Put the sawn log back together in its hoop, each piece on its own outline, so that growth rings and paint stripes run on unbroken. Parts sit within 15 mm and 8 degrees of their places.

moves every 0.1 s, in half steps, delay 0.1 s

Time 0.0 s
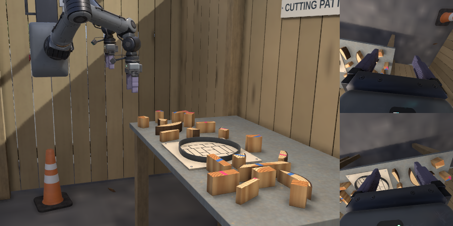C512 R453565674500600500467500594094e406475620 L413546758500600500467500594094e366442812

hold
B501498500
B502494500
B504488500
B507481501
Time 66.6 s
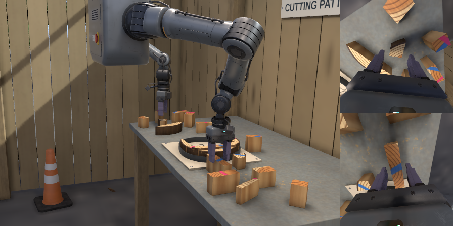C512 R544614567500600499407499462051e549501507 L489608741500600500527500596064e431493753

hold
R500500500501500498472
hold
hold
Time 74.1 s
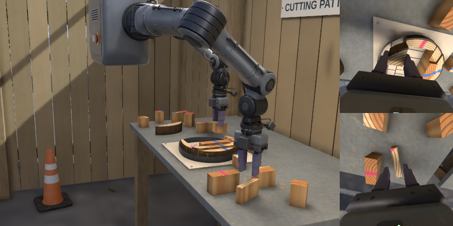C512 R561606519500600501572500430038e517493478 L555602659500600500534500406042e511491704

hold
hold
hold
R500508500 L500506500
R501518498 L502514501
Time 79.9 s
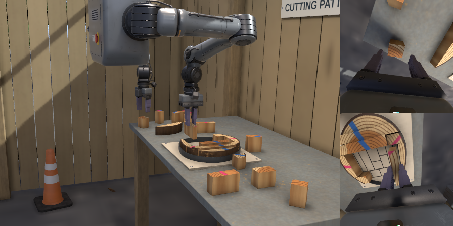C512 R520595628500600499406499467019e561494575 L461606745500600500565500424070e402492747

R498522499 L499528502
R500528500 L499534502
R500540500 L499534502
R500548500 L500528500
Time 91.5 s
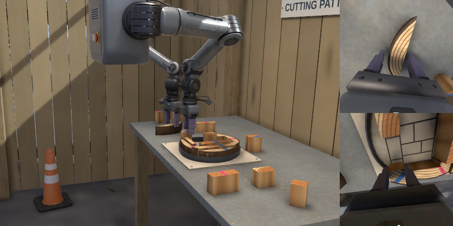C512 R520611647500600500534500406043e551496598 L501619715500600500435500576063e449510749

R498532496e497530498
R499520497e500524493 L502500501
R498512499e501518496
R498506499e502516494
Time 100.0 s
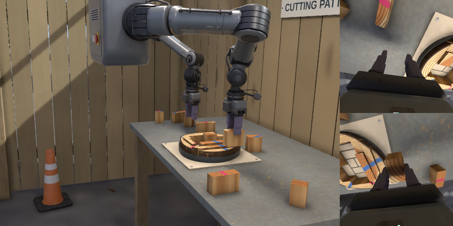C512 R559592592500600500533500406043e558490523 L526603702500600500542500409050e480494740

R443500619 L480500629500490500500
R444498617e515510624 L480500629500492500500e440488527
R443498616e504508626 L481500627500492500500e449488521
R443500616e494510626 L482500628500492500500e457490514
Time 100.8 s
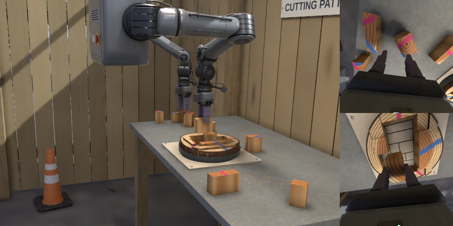C512 R534594645500600500532500405043e558494583 L517603762500600500555499416050e456491751

R480514537 L486502587502494501500
R493504517 L494500559
L497502529e501510498
L497502512e497510501
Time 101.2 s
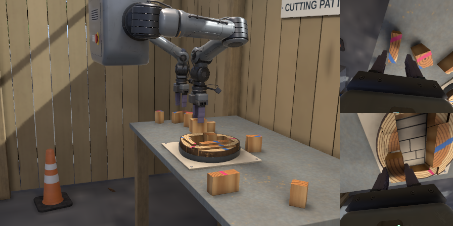C512 R531596650500600500532500405043e556496588 L514603776500600500557500418050e458493750

Le499506502
hold
hold
hold
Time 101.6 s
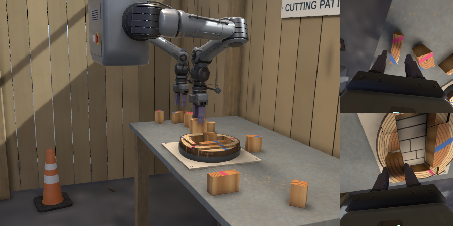C512 R531596650500600500532500405043e556496588 L514603777500600500557500418050e457494750

R500506500498498499500 L499510502500498500500
R500514500 L499518502
R500522500 L500526500
R500526500 L500530500
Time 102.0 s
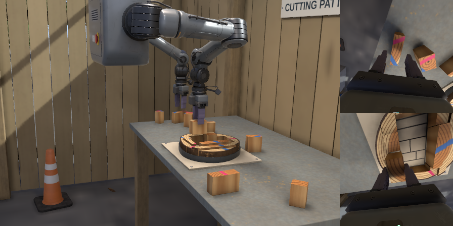C512 R531599650500600500533500406043e556498589 L514607777500600500558500418050e458496750

R500536500 L500530500
R500544500 L500526500
R499548502 L499520502500498500500
R498546503 L500512500
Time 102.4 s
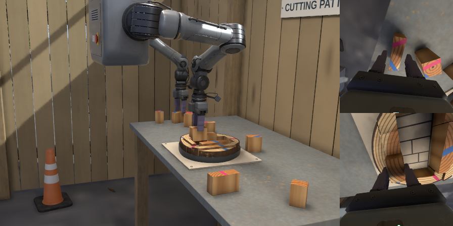C512 R531608650500600499533500406043e554504590 L514613777500600500558500419050e460499749

R498532503
R498518503
R499510502
R500506500 L502500501
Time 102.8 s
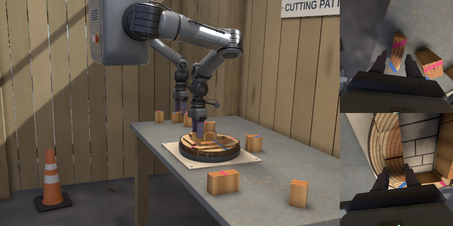C512 R530613651500600500533500406043e553507592 L514613777500600500558500419050e461500749

hold
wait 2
R500502500500500500540 L500500500500500500472
R500502500500500500540
R500502500500500500540
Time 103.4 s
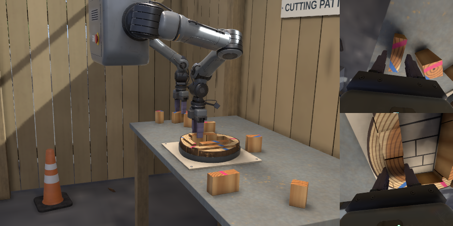C512 R530614651500600500533500406043e553507592 L514613777500600500558500419047e461500748

R500502500500500500540
R500502500500500500540
R500500500500500500531
hold
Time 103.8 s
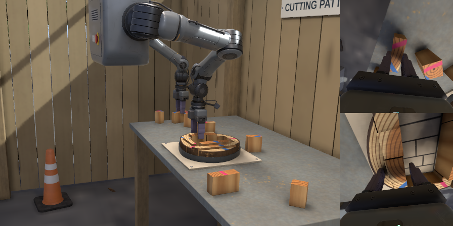C512 R530614651500600500533500406082e553507592 L514613777500600500558500419030e461500748

L500500500500500500492
R500494500 L500494500
R500482500 L500484500
R503462499500498500500 L501458498
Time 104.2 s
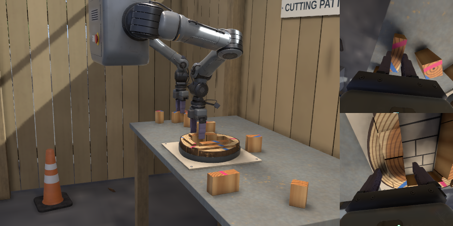C512 R530612651500600500533500406085e553506591 L514612777500600500558500419029e460499749

R508442498500494500500 L501428491500504500500
R528444498500484500500 L503410475500510500500
R552468494500468500500e512456489 L504408447500518500500
R580488489500452500500e512460486 L508430418499528502500
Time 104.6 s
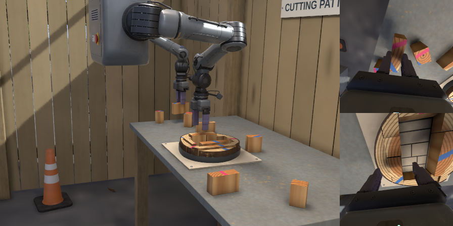C512 R536602650500600500546500411085e556497588 L515594771500600501552500415029e452489752

R605496485500436500500e512466482 L510462393499538502500
R623498480500426500500 L511484377497544501500
R629498482500422500500 L511496370497546501500
R628500483500422500500 L511500370500548500500e532490493
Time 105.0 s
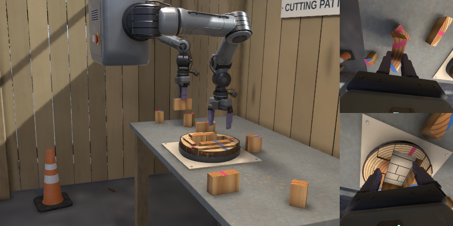C512 R558601647500600500580500441085e558492585 L516589749500600500527500404029e451486752

R628500483500422500500e500496507 L510500371500548500500
R618498484500428500500e497512508 L510500371498546499500
R598500487500438500500e495528511 L510502369499546502500
R572500491501452498500e498528511 L511500370499546502500
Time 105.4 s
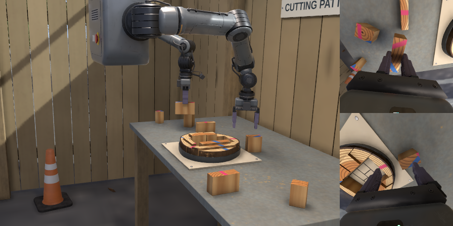C512 R588601643500600500600500498085e557492587 L519589716500600501486501401029e463485748

R543500493501472498500 L513498371500546500500
R519500496500488500500 L510498371498546499500
R506500499498496499500 L509500370497546501500
L511500370499548502500e595502432
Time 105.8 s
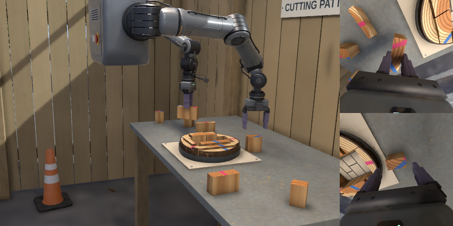C512 R594601642500600500599500511085e556494588 L522589687500600500452500412029e482486739

L511500370500548500500e596498420
L511498370500546500500e588502417
L512498373500546500500e583504404
L511502374500546500500e574506398
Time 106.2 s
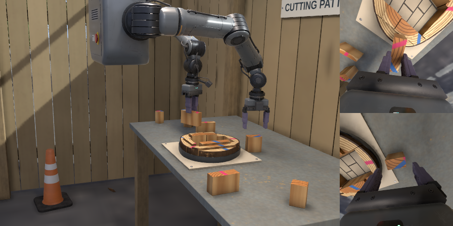C512 R594601642500600500599500511085e556494589 L524588662500600500427500432029e498486725

L509502373498546499500e563510398
R502498501 L510506386498540499500e551508401
L509518409500532500500
L506518438500522500500
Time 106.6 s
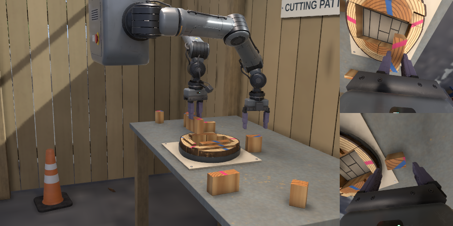C512 R594601642500600499599500511085e556494589 L526591634500600501408500462029e514488697

L503510468500512500500
L502502487
hold
hold
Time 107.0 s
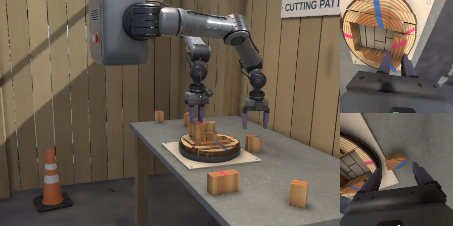C512 R594601642500600500599500511085e556494589 L527592629500600501406500467029e515490693

hold
hold
R500510500 L502506501498502499500
R498522499 L502514501
R497532501e493534503 L500522500
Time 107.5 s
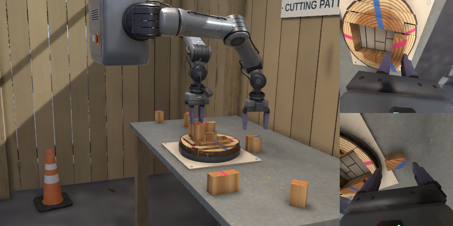C512 R594603642500600500599500511085e556496589 L527594629500600500405500467029e515491693

R500536500 L499528497
R501536498 L498538499
R500530500 L499548502
R499522502502498501500 L500554500
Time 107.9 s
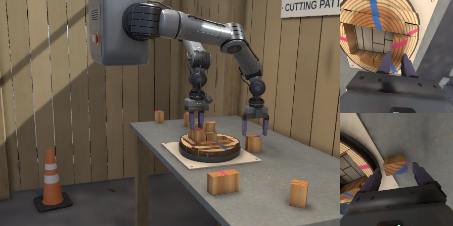C512 R594611642500600500599500511085e554503591 L527602629500600500405500467029e515496692

R500514500 L498550499
L497534498
L498520499
L500510500
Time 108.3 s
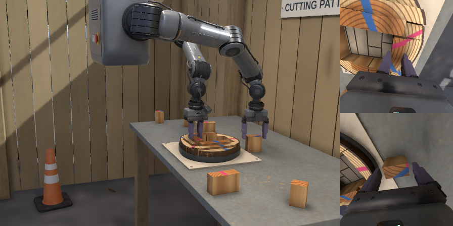C512 R593613642500600500599500512085e553504591 L526611629501600500405500467029e515502690

L500506500
R500500500
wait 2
R500500500500500500472 L500502500500498500515
hold
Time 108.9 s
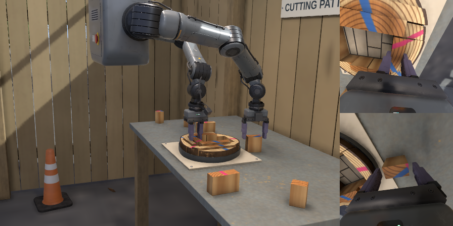C512 R594613642500600500599500512085e553504591 L526611629500600500406500467029e515502690

L500502500500500500500
hold
hold
hold
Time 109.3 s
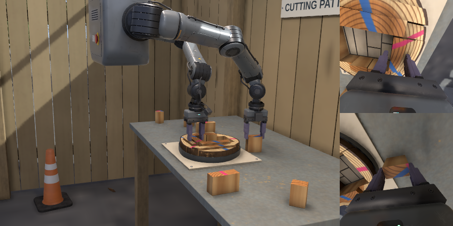C512 R594613642500600500599500512064e553504591 L526611629500600500406500467044e515502690

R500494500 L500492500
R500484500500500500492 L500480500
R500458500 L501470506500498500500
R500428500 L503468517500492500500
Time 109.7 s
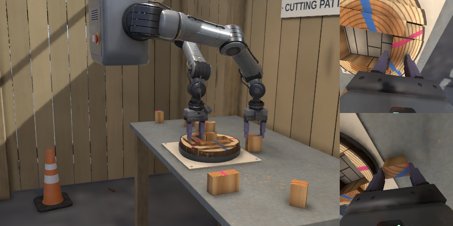C512 R593610642500600500599500512064e555501590 L526608629500600500406500467044e515500691

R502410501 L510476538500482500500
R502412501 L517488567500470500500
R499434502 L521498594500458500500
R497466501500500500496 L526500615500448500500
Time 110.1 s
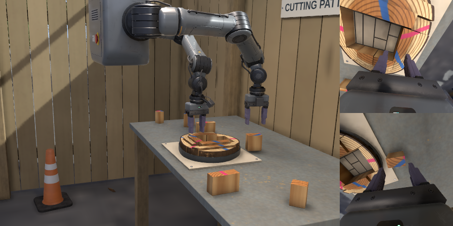C512 R594592642500600500599500512056e558488585 L529604640501600500413500451044e511497703

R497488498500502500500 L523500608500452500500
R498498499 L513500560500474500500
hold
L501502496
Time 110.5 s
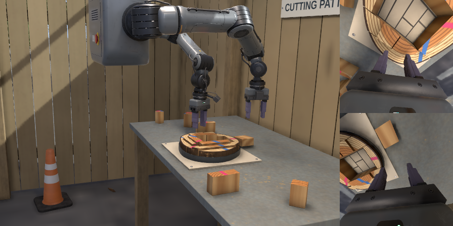C512 R593589642500600501599500511057e558487584 L533604657501600500430500429044e505497714

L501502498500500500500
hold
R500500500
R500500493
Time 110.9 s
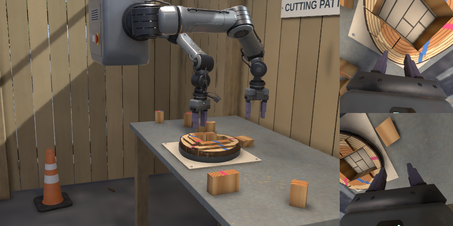C512 R593589642500600501599500511057e558487584 L533604657501600500430500429044e505497714

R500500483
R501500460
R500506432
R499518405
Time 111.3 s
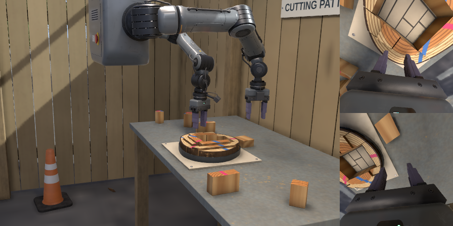C512 R593589636500600501599500511057e561486575 L533604657501600500430500429044e505497714

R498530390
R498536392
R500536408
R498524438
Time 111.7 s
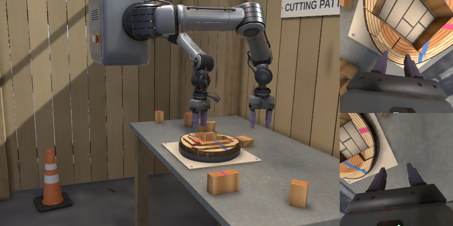C512 R593596612500600501599500511057e564487555 L533604657501600500430500429044e505497714

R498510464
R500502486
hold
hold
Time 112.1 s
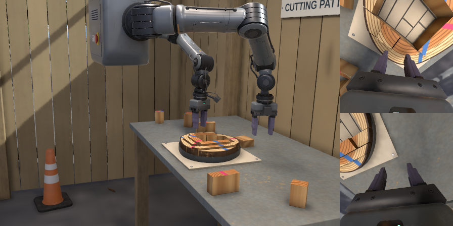C512 R593598606500600501599500511057e564487551 L533604657501600500430500429044e505497714

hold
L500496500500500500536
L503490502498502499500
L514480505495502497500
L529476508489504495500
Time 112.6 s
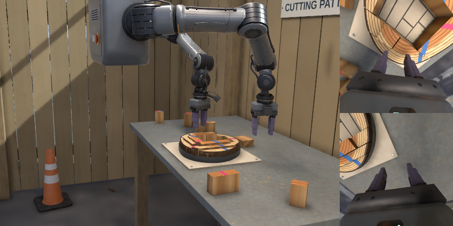C512 R593598606500600500599500511057e564487551 L534603657501600499429500430057e504496716

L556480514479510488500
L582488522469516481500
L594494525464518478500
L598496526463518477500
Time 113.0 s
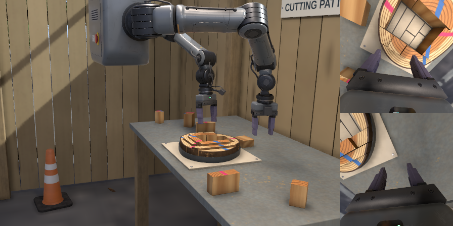C512 R593598606500600501599500511057e564487551 L545599660509598484424496435080e499495723

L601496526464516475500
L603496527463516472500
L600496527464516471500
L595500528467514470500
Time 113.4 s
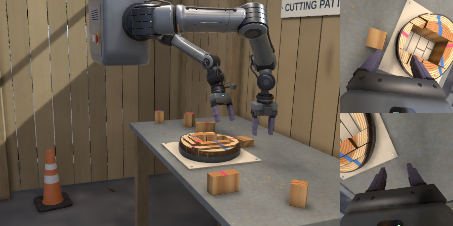C512 R593598606500600500599500511057e564487551 L570598667524585453414495448080e494503728

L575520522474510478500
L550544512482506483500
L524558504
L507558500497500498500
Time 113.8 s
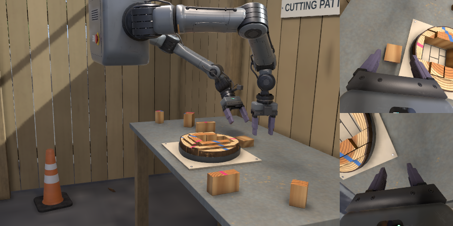C512 R593598606500600500599500511057e564487551 L584604671532571438411501455080e496514721

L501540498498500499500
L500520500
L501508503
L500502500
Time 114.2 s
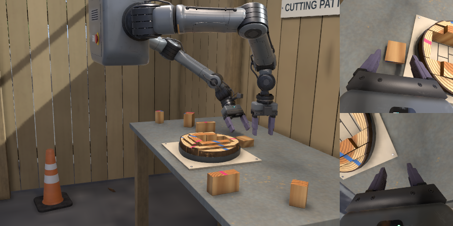C512 R593598606500600500599500511057e564487551 L584611671532571437411501455080e497518718

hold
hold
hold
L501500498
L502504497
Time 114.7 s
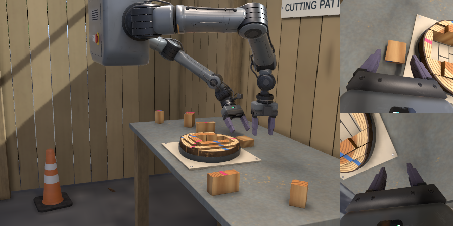C512 R593598606500600500599500511057e564487551 L584611671532571437411501455080e497518718

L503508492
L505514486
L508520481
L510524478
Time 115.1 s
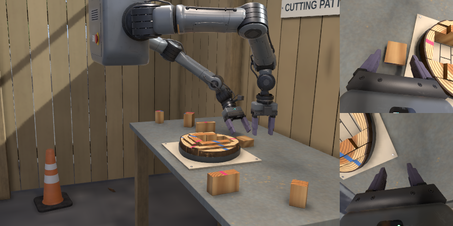C512 R593598606500600500599500511057e564487551 L586615668532571437411501455080e498520714

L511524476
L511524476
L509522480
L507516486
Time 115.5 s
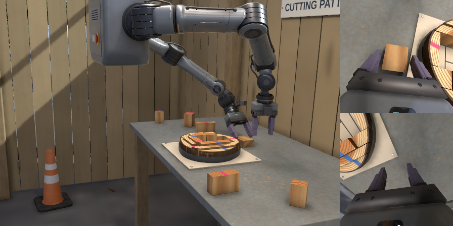C512 R593598606500600500599500511057e564487551 L588619664532571437411500455080e501523708

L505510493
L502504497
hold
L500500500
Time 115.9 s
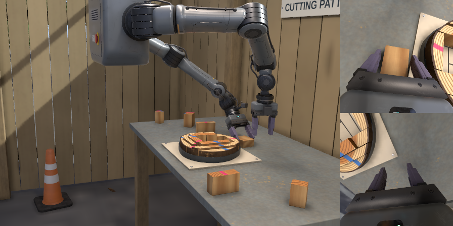C512 R593598606500600500599500511057e564487551 L589621662532571437411501455080e502525704

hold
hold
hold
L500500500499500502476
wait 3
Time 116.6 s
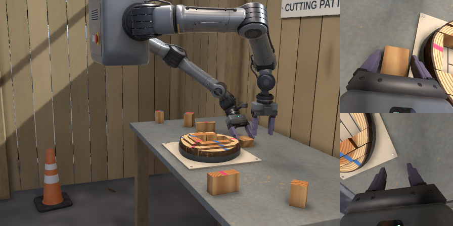C512 R593598606500600500599500511057e564487551 L589621662532570436411500455077e502525704

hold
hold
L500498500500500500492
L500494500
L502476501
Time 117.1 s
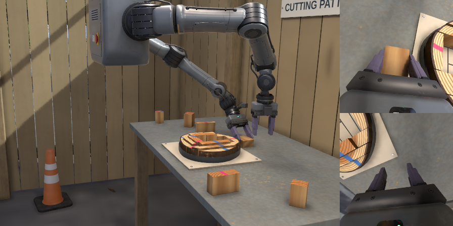C512 R593598606500600500599500511057e564487551 L588621662532571437411500455064e502525704

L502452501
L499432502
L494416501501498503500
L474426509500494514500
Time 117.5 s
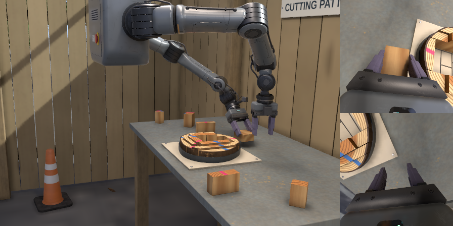C512 R593598606500600501599500511057e564487551 L588609662532571437411500455064e500515715

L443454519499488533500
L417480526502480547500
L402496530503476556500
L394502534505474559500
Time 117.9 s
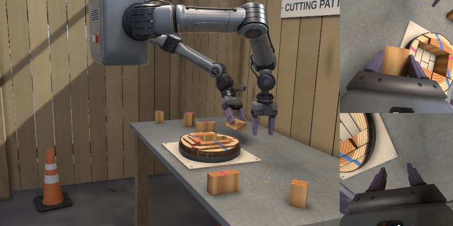C512 R593598606500600501599500511057e564487551 L575600667519578441420478444064e495507725

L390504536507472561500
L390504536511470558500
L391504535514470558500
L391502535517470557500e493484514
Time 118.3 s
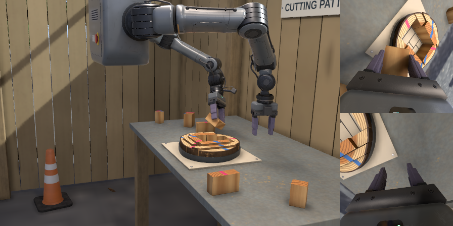C512 R593598606500600501599500511057e564487551 L551601674496585448450453427064e490504731

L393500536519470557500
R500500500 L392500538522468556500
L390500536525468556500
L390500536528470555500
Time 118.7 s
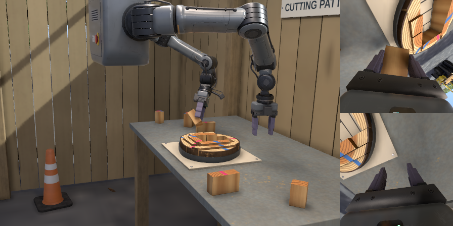C512 R593598606500600501599500511057e564487551 L527600682471586457490453412064e487502734

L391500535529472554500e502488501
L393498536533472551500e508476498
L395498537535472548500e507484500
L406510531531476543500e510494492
